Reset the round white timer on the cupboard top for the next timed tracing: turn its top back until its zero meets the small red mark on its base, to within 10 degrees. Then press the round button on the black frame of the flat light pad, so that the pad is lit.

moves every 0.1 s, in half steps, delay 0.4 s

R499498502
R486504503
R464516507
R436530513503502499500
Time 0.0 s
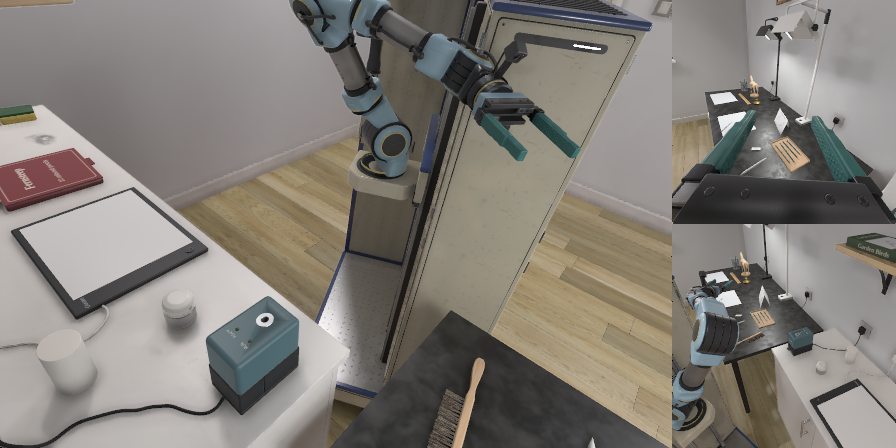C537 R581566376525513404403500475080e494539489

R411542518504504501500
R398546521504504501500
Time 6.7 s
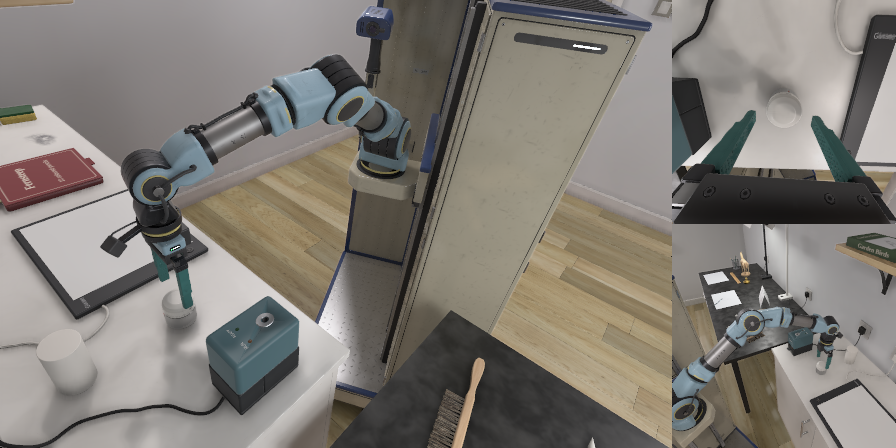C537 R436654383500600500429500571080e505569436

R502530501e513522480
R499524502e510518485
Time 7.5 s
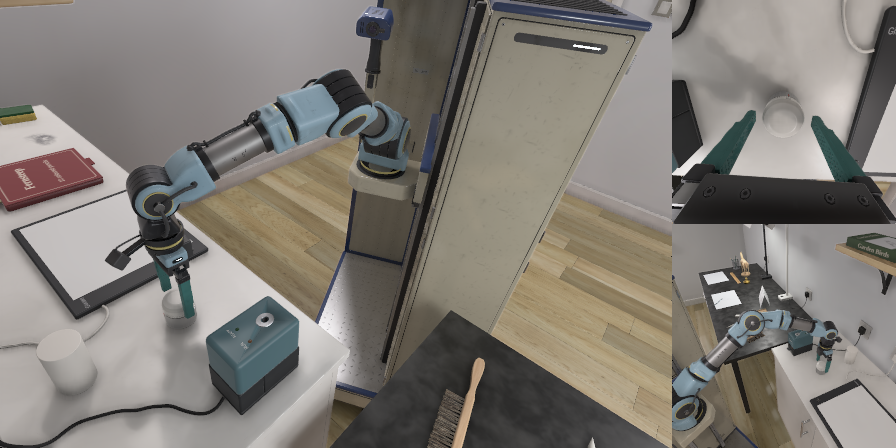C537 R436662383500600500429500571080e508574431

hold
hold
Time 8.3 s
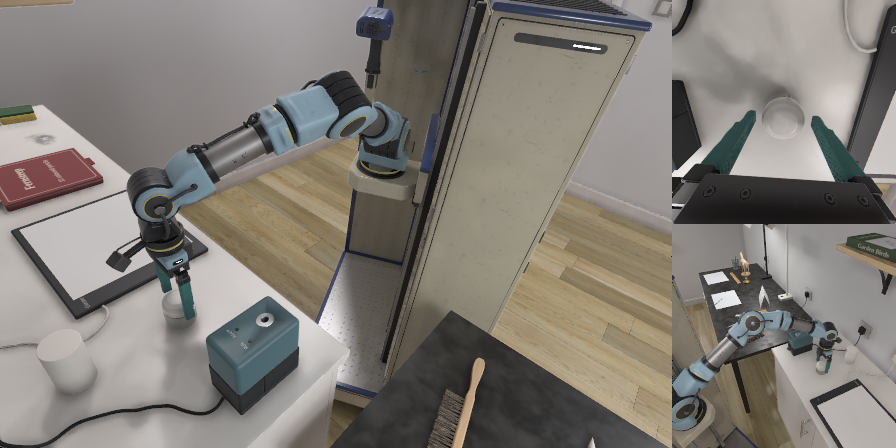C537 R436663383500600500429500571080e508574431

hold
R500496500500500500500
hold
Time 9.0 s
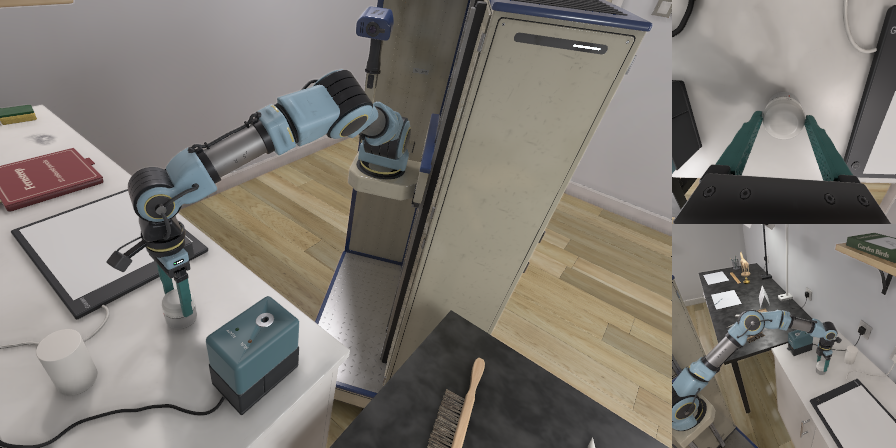C537 R436662383500600500429500571059e508574431

R501512503
R502522501500494500500
R502524501500458500500e503512492
R502524501500420500500e498508496
R502524501500404500500e501510496
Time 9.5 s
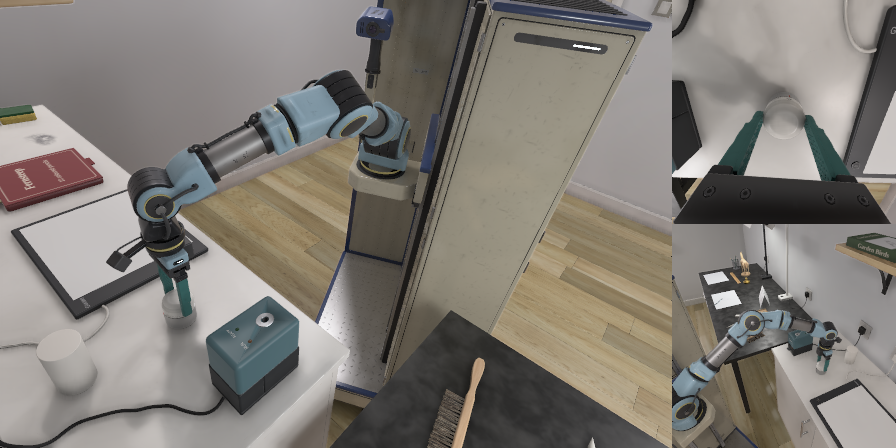C537 R436662383500600500429500571058e508574431

R501524503502402501500e501510496
R502524501502402501500e502510494
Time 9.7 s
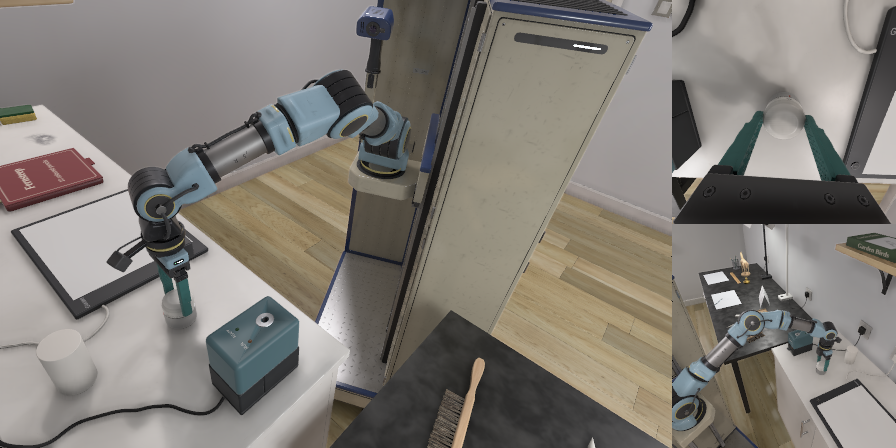C537 R436662383499600500425500567058e508574431

R502524501502400501500e501508496
R502524501501400503500e502508494
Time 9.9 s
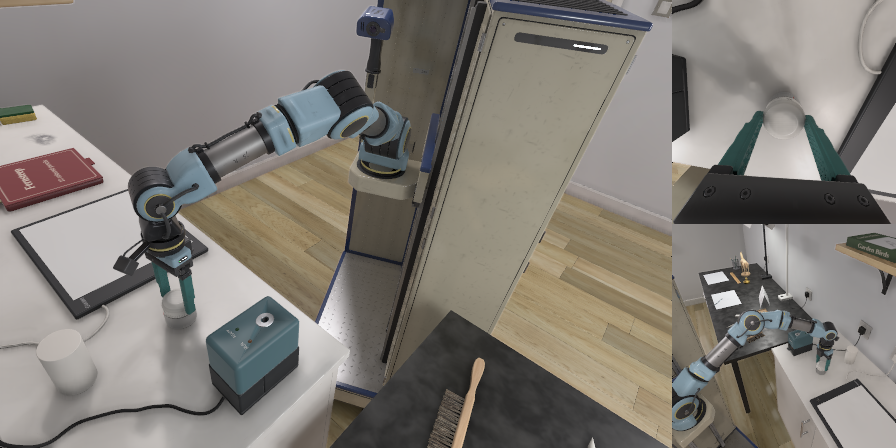C537 R436662383500600499407500538058e508574431

R502524501501400503500e505508492
R502524501501400503500e503506495
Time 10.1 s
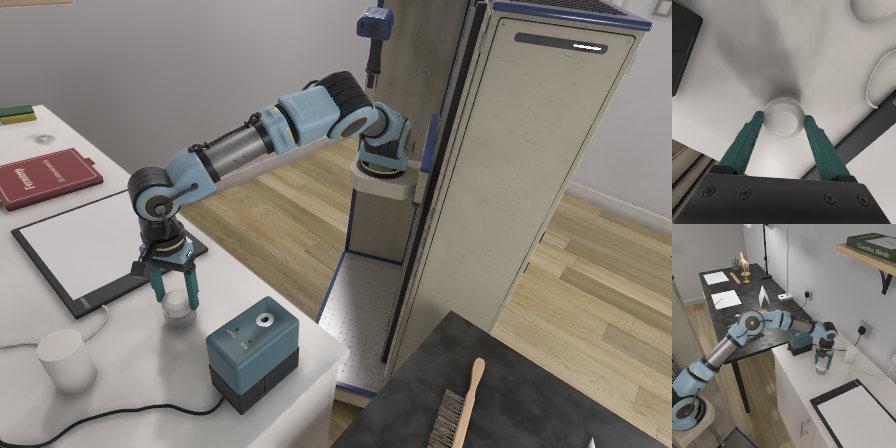C537 R436662383500600499400500502058e508574431

R502524501501402503500e503506495
R502524501499410502500e503506495
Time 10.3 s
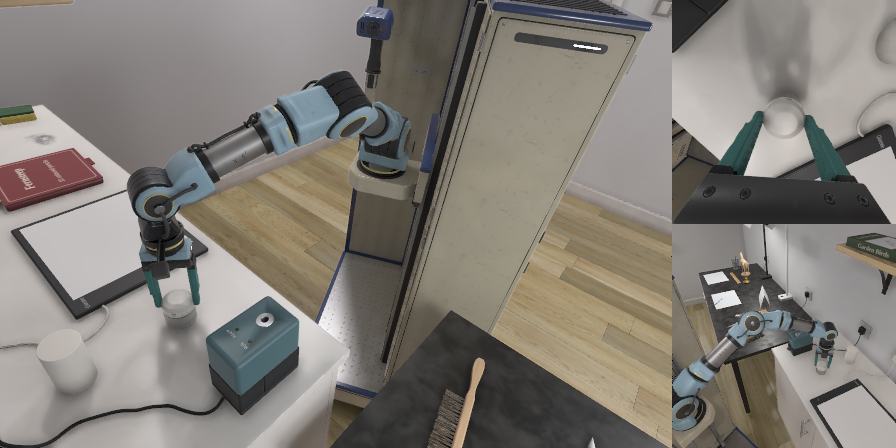C537 R436662383500600499406500465058e508575431

R502524501499426502500
R502524501499456502500
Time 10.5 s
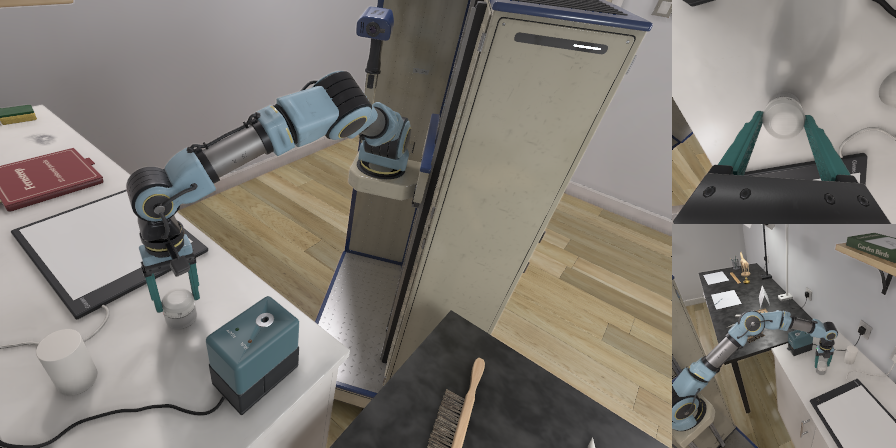C537 R436662383500600500425500433058e508575431

hold
hold
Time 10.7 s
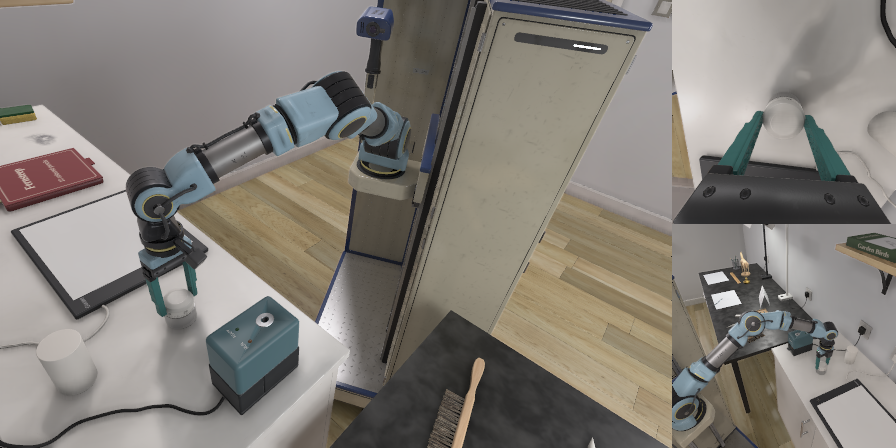C537 R436662383500600500453500412058e508575431

R502514501497498501522
R502506501
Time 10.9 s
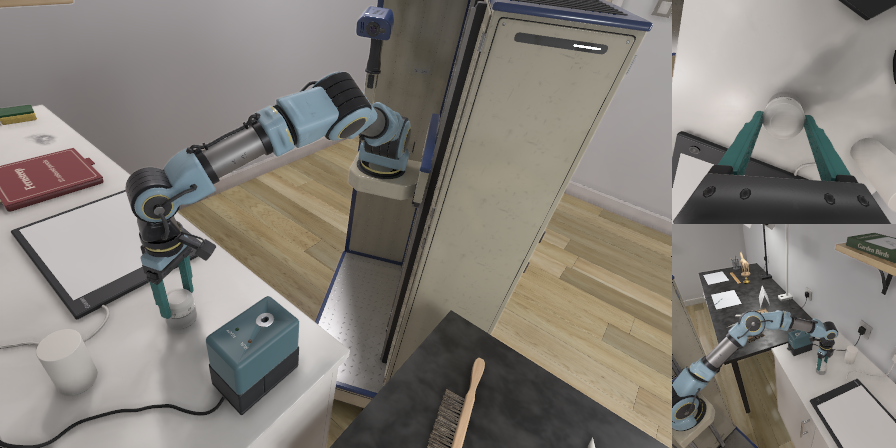C537 R436662383500600500475500403058e507574431

R502494501
R500482500499502502500
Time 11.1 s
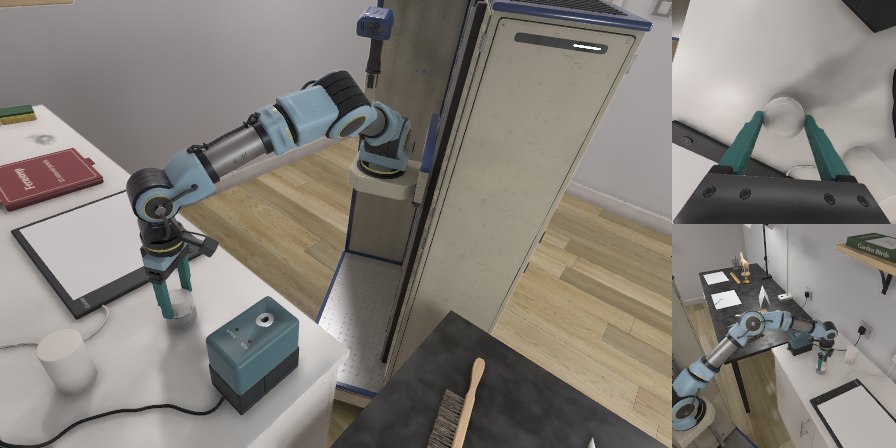C537 R436662383500600500478500402058e507574431

R500484500500512500500
R500484500500526500500
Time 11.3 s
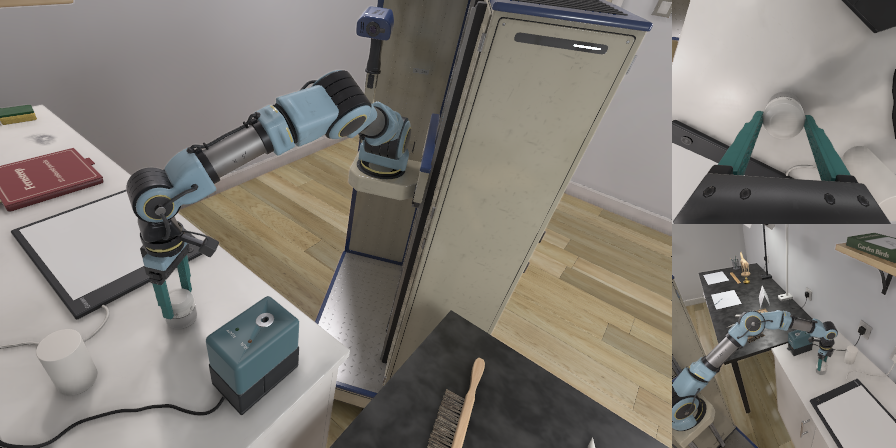C537 R436664383500600500479500402066e508574431

R501480503500556500500
R501478503500586500500
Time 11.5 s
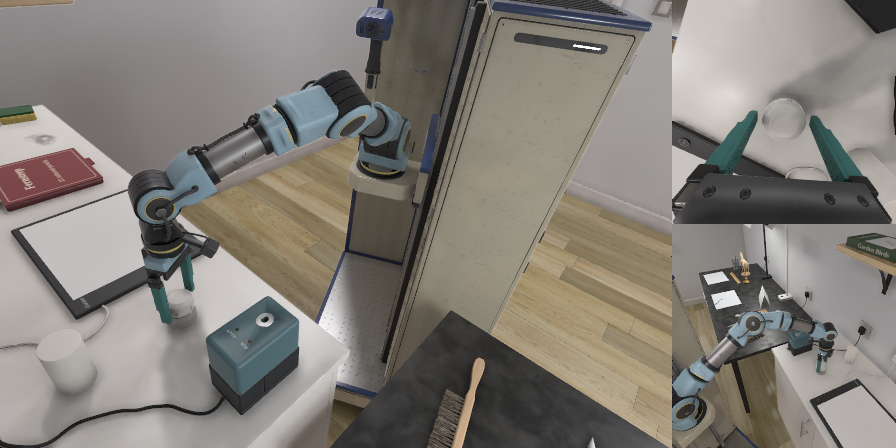C537 R436662383500600500479500402080e508573431

R500478500498602499500
R500480500498606499500
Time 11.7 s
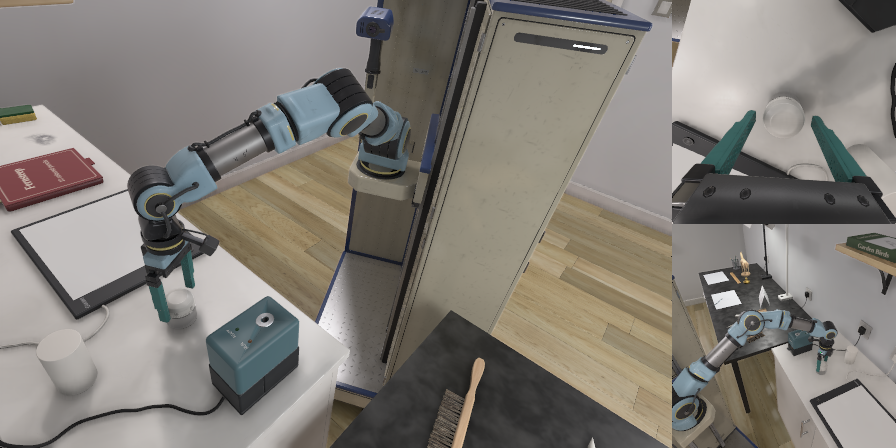C537 R436661383500600500472500404080e508573431

R501482503501608498500
R502486501501604498500
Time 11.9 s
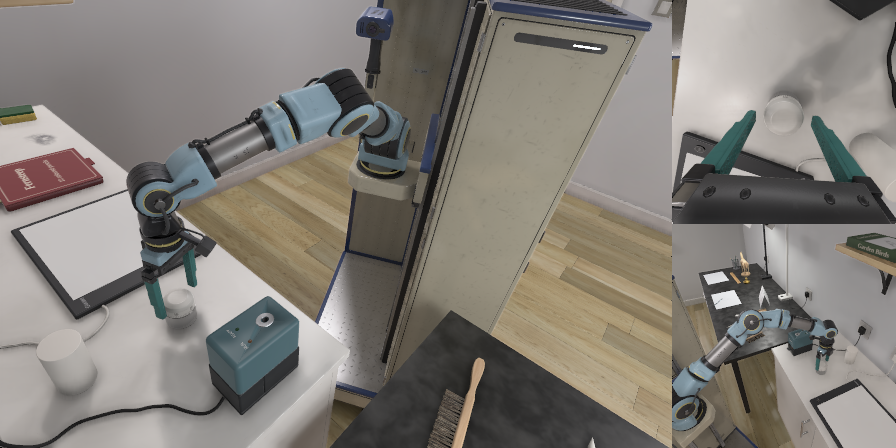C537 R436659383500600500449500414080e510574430

R500490500500586500500
R500494500500562500500
